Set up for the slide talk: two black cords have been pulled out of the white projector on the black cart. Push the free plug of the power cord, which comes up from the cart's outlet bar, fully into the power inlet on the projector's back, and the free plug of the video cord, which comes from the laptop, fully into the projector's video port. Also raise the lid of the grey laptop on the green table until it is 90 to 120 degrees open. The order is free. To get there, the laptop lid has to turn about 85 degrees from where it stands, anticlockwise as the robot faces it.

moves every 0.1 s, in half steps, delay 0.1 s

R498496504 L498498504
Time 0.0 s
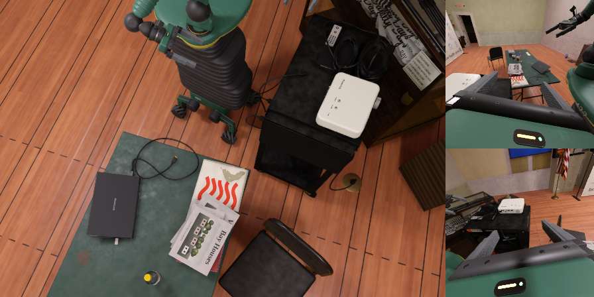C569 R474790462588541477478492403110e463729529 L579805534452528417419522554110e552738610

B504497496
B514489486
B526480474
L503500482 B534472466
R503510472 B538469462
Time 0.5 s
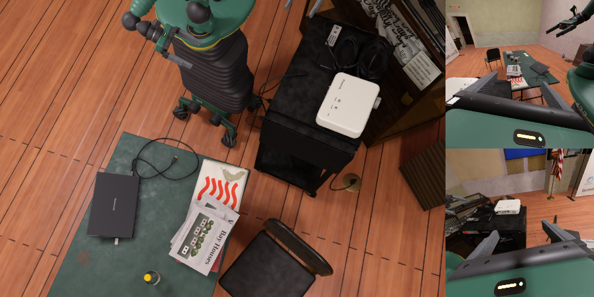C569 R470788455587540470471491405110e463729518 L580804519447527420423522559110e558738593

B536470463
B529477470
B518486482
hold
hold
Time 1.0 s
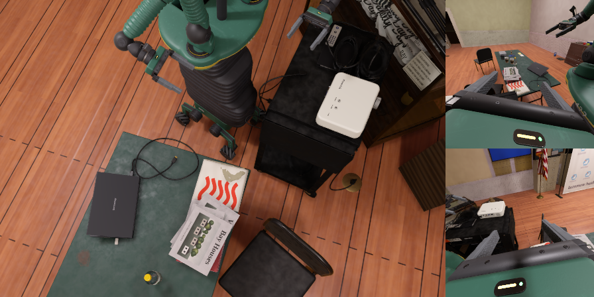C569 R462791433584541464463493407110e464729504 L578805487439529426429521567110e564738570

hold
hold
hold
hold
hold
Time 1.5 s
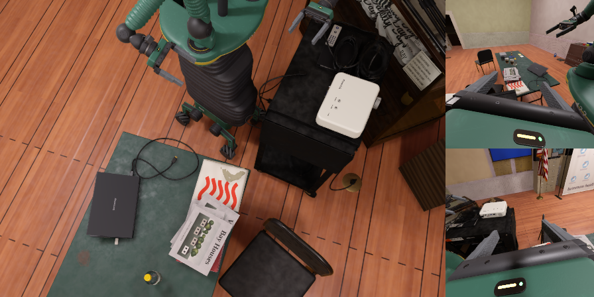C569 R465789439583541463463492408110e464729506 L580805493439527425428522566110e565738570

hold
hold
R500494508
R504496506500500500460 L504498506500500500460
R516502505502496504460 L514502498500496500460
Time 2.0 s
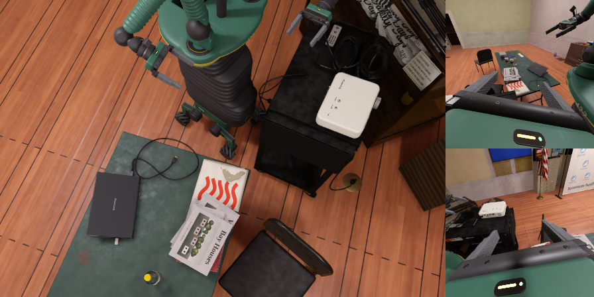C569 R463790437584540463463492407110e463729504 L578804491440528425428522566110e564738570

R528510505506492508460 L526508491498490498460
R552520506512486514460 L549518478498478496460
R578530507515480523500 L573526466498468494460
R600540509519474529500 L593530457500460496460
R614548514519472531500 L608532451502452498460
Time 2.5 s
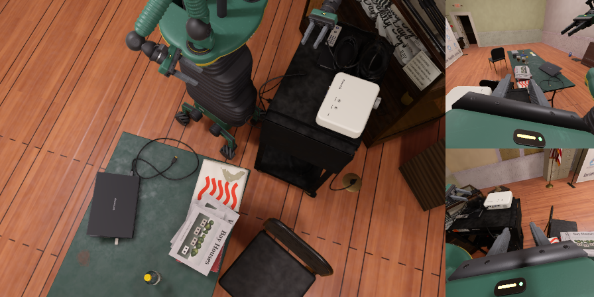C569 R480797438580557482479499402051e468729509 L594810484458529414416525549031e568740568

R617550518517476529500 L610530450502448500469
R615550520513480528500 L606526451504446502500
R613550524507484526500 L603524455504446504500
R611550528505486524500 L599522459506446506500
R611550530501488520500 L597520459506446508500
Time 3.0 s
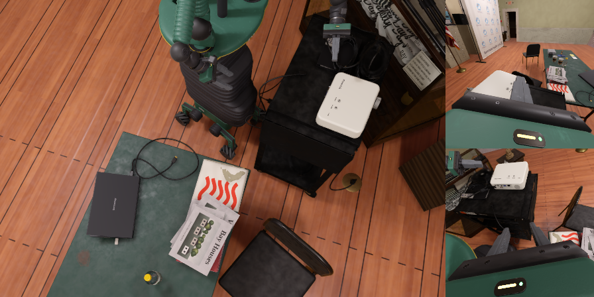C569 R511812444564577503497507400051e472729514 L623818471500532405402520507000e572744564

R613552532499492518500 L599518461506446508500
R611552534497494516500 L597522463508448510500
R611552538496496514500 L597520465508448510500
R609554542494498510500 L597520467508448512500
R607554545492500508500 L597522469510448514500
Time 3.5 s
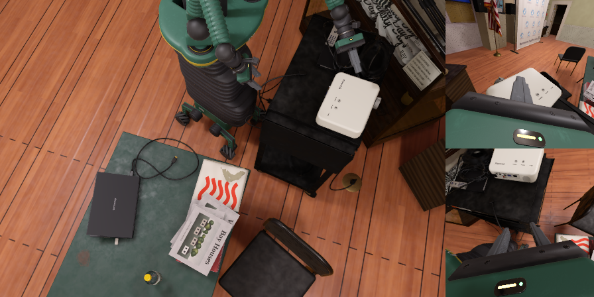C569 R539825452552585505502505400051e474729511 L647824461535539415406513467000e573748557

R604554551492500504500 L597526471509450516500
R602554555492500500500 L597528473509452518500
R600556561492500496500 L591530477509456518500
R598556567494500490500 L585530483507462518500
R592558577497498484500e541526411 L566522492505472516500
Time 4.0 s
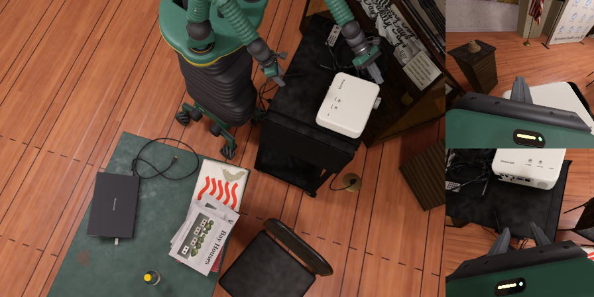C569 R567841466550586500503498400051e480730498 L672832454558553439426503433000e581761547

R583558587499494478500 L546514501504482510500
R565550588503490470500 L522504503502492504500
R545540580505488466500
R530520559507490468500 L494494498500498500500
R517512541507494476500
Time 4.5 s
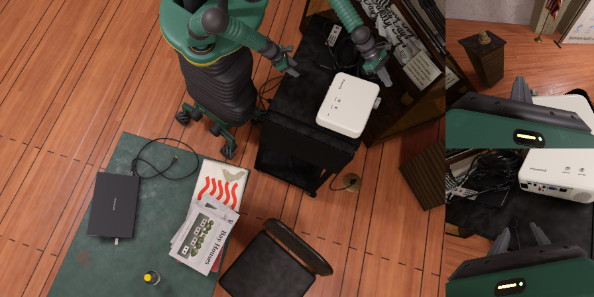C569 R585855488568573506510498401051e489746465 L681836454561559447434500425000e590773547

R507506522504496486500 L496496502
R502500512502498494500
hold
hold
hold
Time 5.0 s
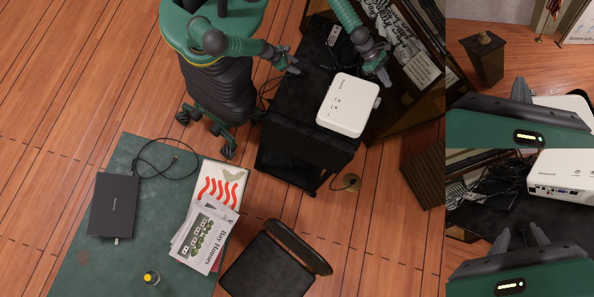C569 R587857492574567509512500401051e490758452 L681836453561559447434500424000e589773546

hold
L496496502
R496496500 L494494502
hold
hold
hold
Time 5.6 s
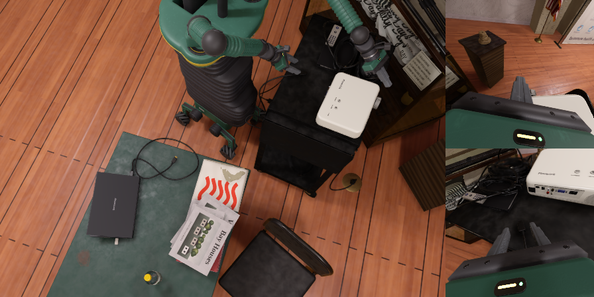C569 R586857492574567509512500401051e489758452 L680835453561559447434500425000e589772546

hold
R512510502500498500484
R526524505500496500500
R536536505500494500500
R540544503500494500500
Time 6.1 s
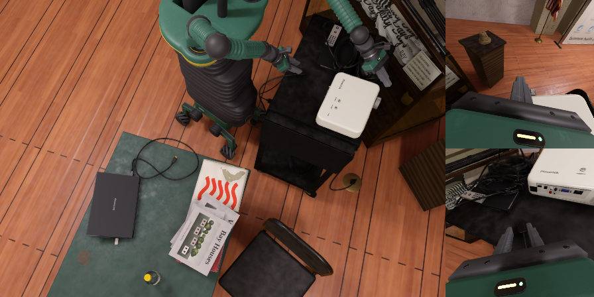C569 R590860492573567511515500401035e492761451 L680835453561559447434500424000e589772546

R530538503500496500500
R514530502
R504524502
R502520504
R500510502
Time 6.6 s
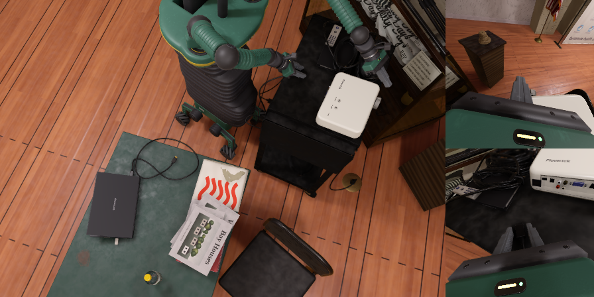C569 R596870493573567513517500401035e501772447 L680835453561559447434500425000e589772546

hold
hold
R498498502500500500464
hold
hold
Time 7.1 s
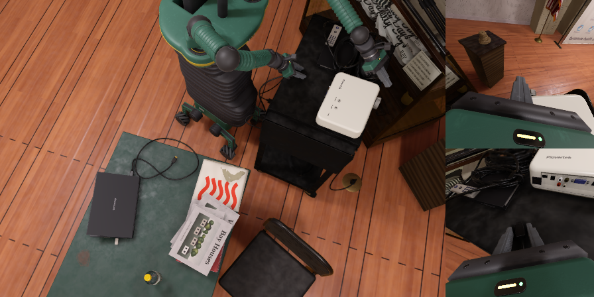C569 R596871493573567513517500401029e501774446 L680835453561559447434500425000e589772546

hold
hold
hold
R500478502 L496512502
R502460502 L494530502500502500500
R512456498498510498500 L496542500
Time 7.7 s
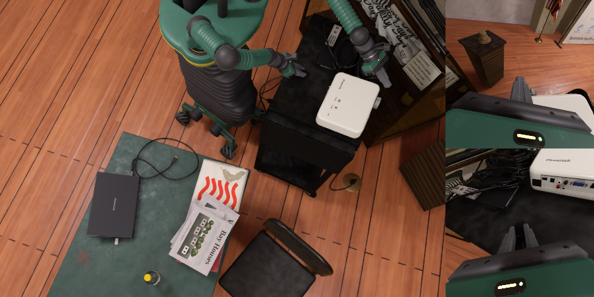C569 R597868493573567513517500401022e500770448 L680839453561559447434500425000e589773546

R528464493498522496500 L502544500
R544480487498534494500 L504540500
R557496482498542494500e565516528 L502530500
R559502480498546494500e575526534 L500524502
R557502482498546492500e575532536 L498518504
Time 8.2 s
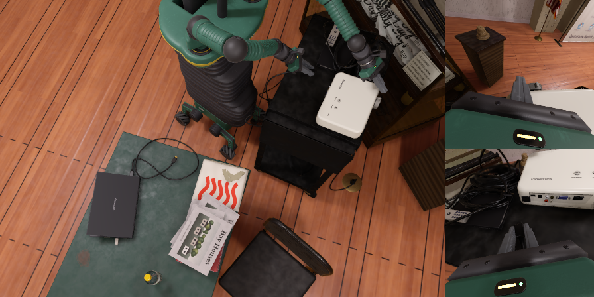C569 R607864489576564492490499400022e509769453 L681849452560559447434500425000e590778543

R553502482498544492500
R547500483498542494500 L494504504
R536500487498532496500 L494504504500500500500
R522500493498522496500
R510498496
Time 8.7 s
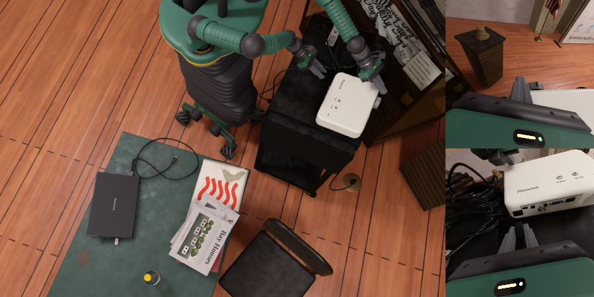C569 R620865485572560465457499410022e526777463 L681850452561558446434500425000e590779542

hold
R498496500500500500500
hold
R500496500
R508496496498502498500 L494506504
R516496491496502494500 L494508504
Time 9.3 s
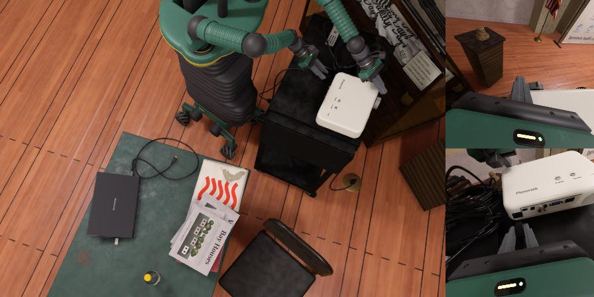C569 R622865484571559462454499411022e528779465 L681850452561558446434500425000e590779542

R518496489496500494500
R518496487498500494500
R516494489
R512496492
R510496494 L494510504
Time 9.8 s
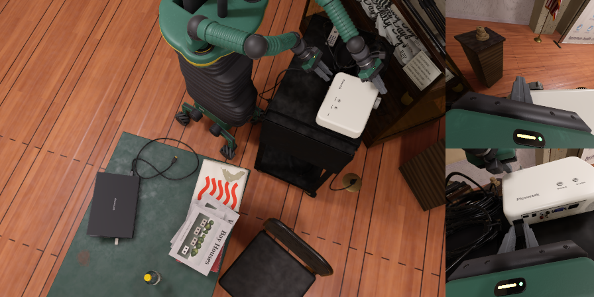C569 R626864481573556461454499411022e529781465 L681850452561558446434500425000e589779542

R510496494 L492512506
R510498494 L492514506
R514498490 L490516508
R518498489 L488518508
R522500487 L486520508
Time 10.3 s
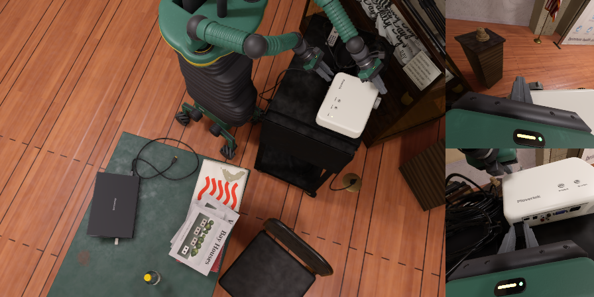C569 R627864481573556461454499411022e529781465 L681850452562557445434500425000e589779541

hold
R522500487498502498500
hold
hold
R516500491 L488518508
R508498494 L492516506
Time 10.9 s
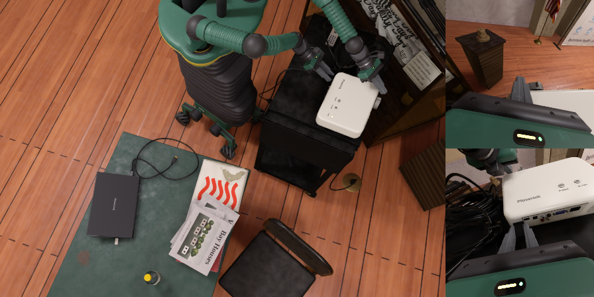C569 R627864481573556461454499411022e529781465 L681849452562556445434500425000e589780540

R500498498500502500500 L494512504
R494498502 L498510504
R494498504 L498508504
hold
hold
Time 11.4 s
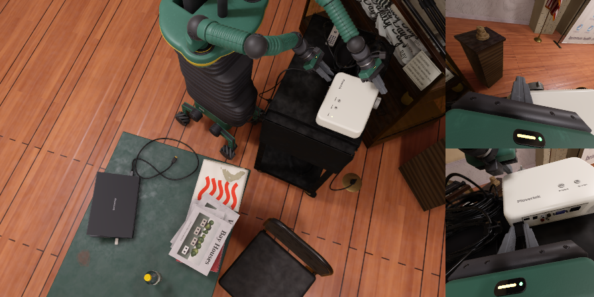C569 R627864481573556461454499411022e529781465 L681850452561558446434499425000e590780542

hold
R496498502500500500519
R496496502
R498494500 L496504504
R498494500500502500500 L494494504
R496494502 L492478506
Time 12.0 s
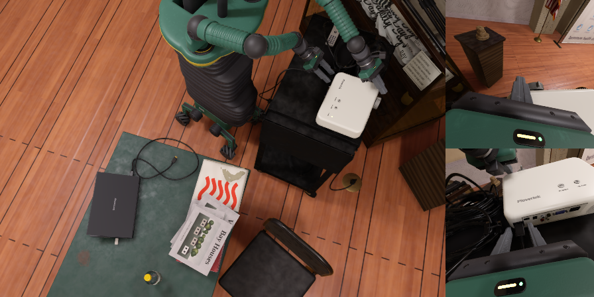C569 R627863481573556462454499411041e529780465 L681850452561558446434499425000e590780542

R488488508 L490454510500500500500
R480480511 L483436515498500500500
R470470515 L469432527
R463462519 L457436537
R455454525 L451442540
